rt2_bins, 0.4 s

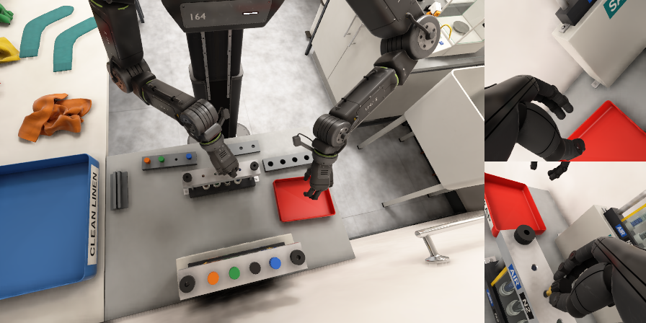R 370 -36 192, 1 0 -100, 87 50 1, 13, tips 13 26 104, 20 51 105, 5 52 105, -9 35 47, -18 35 43. L 471 195 192, 0 0 -100, -99 17 0, 34, tips 13 -16 104, 20 -63 106, 6 -63 105, -9 -34 55, -18 -33 50. Base. Camera 591 -86 829, -34 14 -93, 20 98 8

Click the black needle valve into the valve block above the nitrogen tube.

0 128 127 120 128 128 128 254 128 128 128 128 128 128 128 128 128 128 128 128 128 128 128 128 128 128 128 128 128 148 128 128 128 128 128 128 128 128 128 128 128 128 128 128 128 128 128 128
